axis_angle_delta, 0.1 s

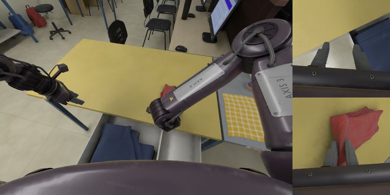R 435 -119 181, 65 -16 -75, 72 -18 67, 14. L 431 324 289, 25 -23 -94, -69 -72 -1, 47. Base. Head 0 55. Camera 127 2 738, 57 0 -82, 0 -100 0

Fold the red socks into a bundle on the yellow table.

right position: 0.0 0.1 0.4; rotation: -0.08 -0.93 0.35 0.2; gripper: 3.6
left position: 0.0 0.0 0.0
base: 0.0 0.0 0.0
